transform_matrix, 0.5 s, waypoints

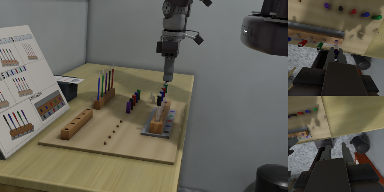R 348 -321 258, 0 0 -100, 0 -100 0, 34. L 360 -102 135, -1 0 -100, 1 -100 0, 13. Base. Camera 256 1071 369, 15 -96 -25, -98 -17 9
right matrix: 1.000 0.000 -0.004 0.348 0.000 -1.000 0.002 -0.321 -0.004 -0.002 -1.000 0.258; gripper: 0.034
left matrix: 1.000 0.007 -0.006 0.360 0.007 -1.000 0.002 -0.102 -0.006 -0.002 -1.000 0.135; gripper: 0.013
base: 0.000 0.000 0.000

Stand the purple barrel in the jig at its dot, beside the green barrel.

right matrix: 1.000 0.000 -0.001 0.348 0.000 -1.000 0.000 -0.322 -0.001 0.000 -1.000 0.258
left matrix: 1.000 0.000 -0.001 0.360 0.000 -1.000 0.000 -0.102 -0.001 0.000 -1.000 0.121; gripper: 0.001
base: 0.000 0.000 0.001
